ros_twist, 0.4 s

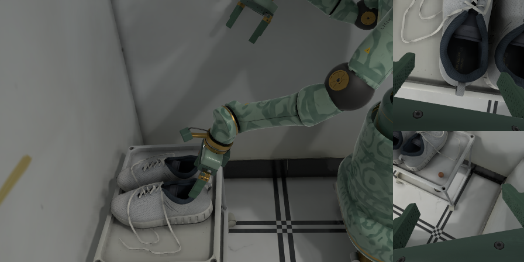R 512 -217 747, 59 34 -73, 60 -79 11, 110. L 639 215 535, 49 0 -87, -2 -100 -1, 110. Camera 486 1030 1292, 13 -80 -59, -99 -9 -11

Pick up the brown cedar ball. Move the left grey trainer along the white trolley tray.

right_twist: {linear: {x: 0.000, y: 0.000, z: 0.000}, angular: {x: 0.00, y: 0.00, z: 0.00}}
right_gripper: {position: 0.110}
left_twist: {linear: {x: 0.029, y: 0.032, z: 0.034}, angular: {x: 0.26, y: 0.15, z: -0.04}}
left_gripper: {position: 0.110}
